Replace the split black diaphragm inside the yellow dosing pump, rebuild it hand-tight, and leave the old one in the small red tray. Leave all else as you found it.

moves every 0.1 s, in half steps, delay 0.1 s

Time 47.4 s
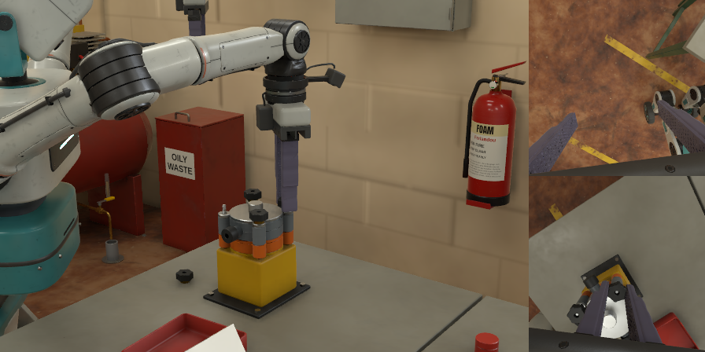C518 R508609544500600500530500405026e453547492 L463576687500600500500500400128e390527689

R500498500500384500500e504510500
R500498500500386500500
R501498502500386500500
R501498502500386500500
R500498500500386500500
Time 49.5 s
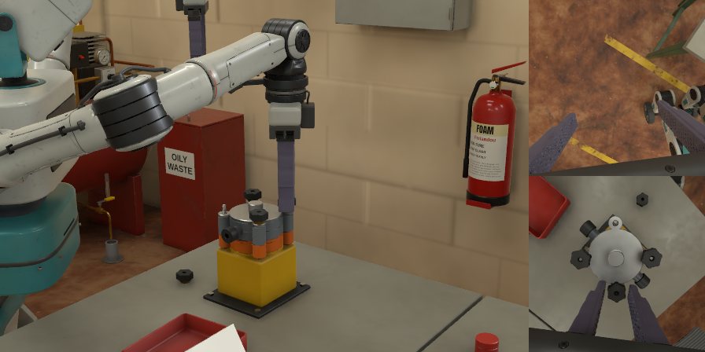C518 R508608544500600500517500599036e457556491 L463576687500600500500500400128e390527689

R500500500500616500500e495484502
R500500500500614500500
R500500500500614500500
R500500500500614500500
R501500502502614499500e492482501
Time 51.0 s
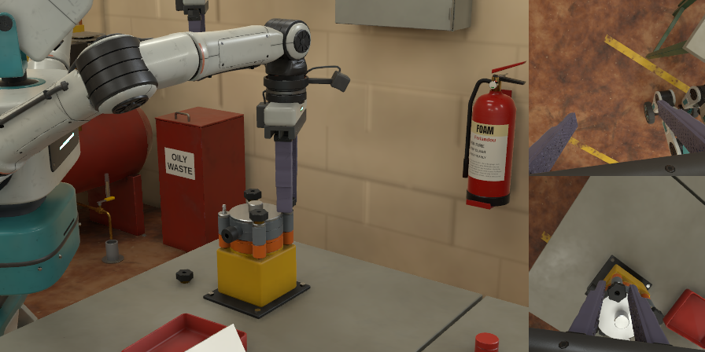C518 R508609544500600499470500405036e452544494 L463576687500600500500500400128e390527689

R500500500500614500500
R500500500500614500500
R500500500500614500500
R500500500500614500500
R500500500500606500464
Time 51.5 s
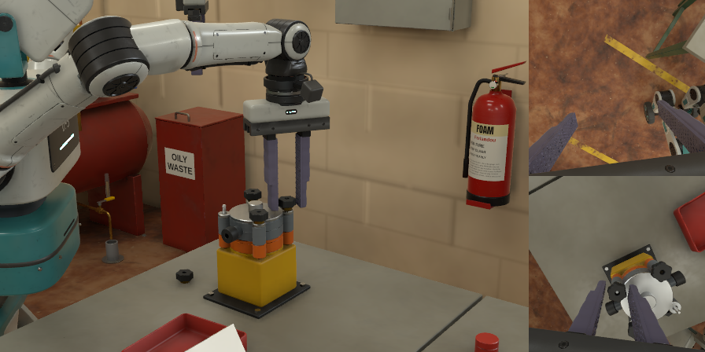C518 R508609544500600500402500482036e450539497 L463576687500600500500500400128e390527689

R500500500500566500500
hold
R500500500500502500500
R500500500500492500500
R500500500500452500500
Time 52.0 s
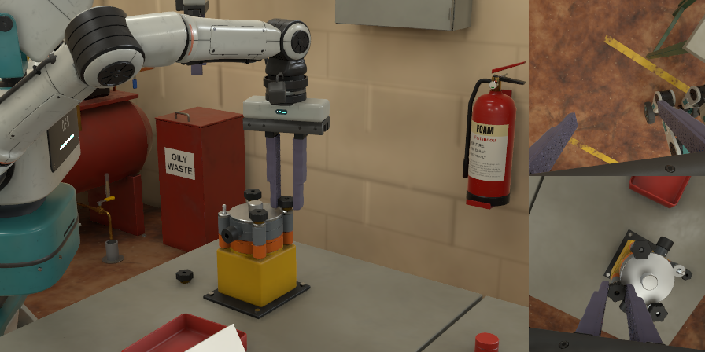C518 R508609544500600500406500533026e448537498 L463576687500600500500500400128e390527689

R500500500500408500500
R500500500500388500500e509514490
R500500500500386500500
R500500500500386500500
R500500500500386500500
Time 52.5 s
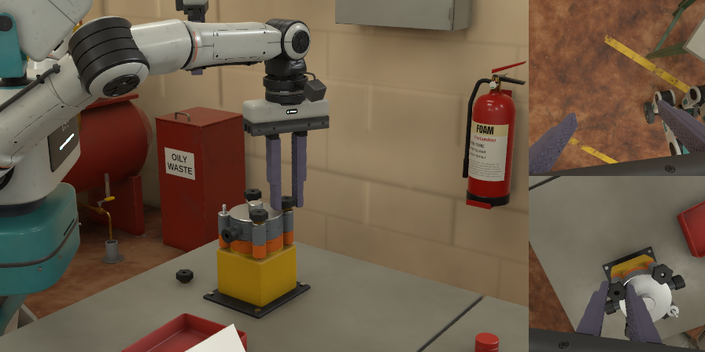C518 R508609544500600500411500455026e450540496 L463576687500600500500500400128e390527689

R500500500500386500500
R500500500500386500500
R500500500500386500500
R500500500500386500500e507512497
R500500500500386500500
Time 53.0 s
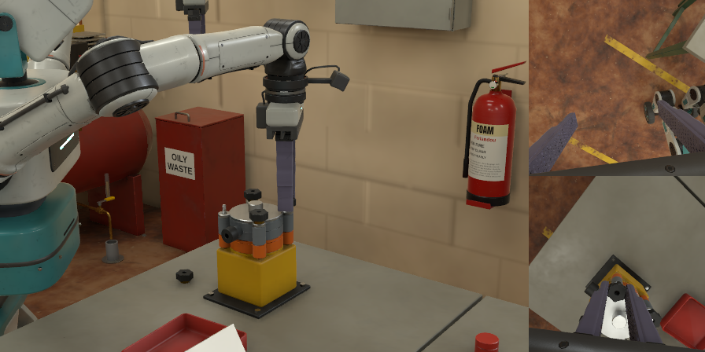C518 R508609544500600500498500400026e453546493 L463576687500600500500500400128e390527689

R501500502500384500500
R501500502500384500500
R501500502500386500500
R501500502500386500500
R501500502500386500500e504508498
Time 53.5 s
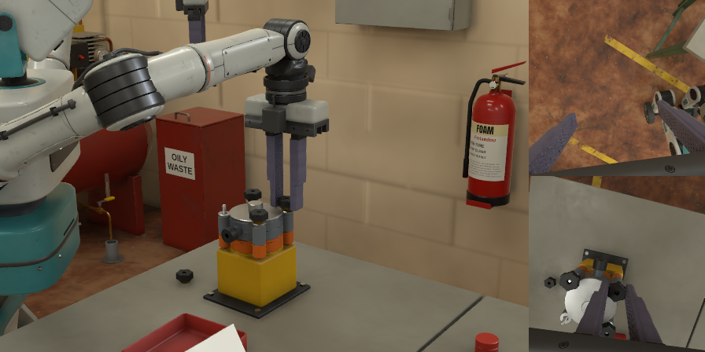C518 R508609544500600500588500452026e455551492 L463576687500600500500500400128e390527689

R501500502500386500500
R501500502500386500500
R501500502500384500500
R499500503500384500500
R499500503500386500500
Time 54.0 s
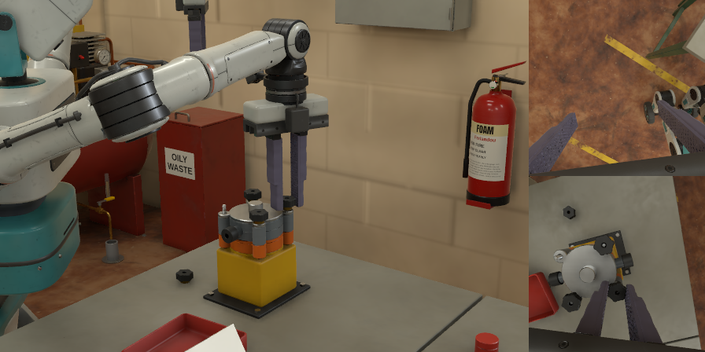C518 R508609544500600500583500556026e457554491 L463576687500600500500500400128e390527689

R498498501500386500500e504510500
R498498501500384500500
R498498501500392500510
R498498501500434500500
R498500501498478501500
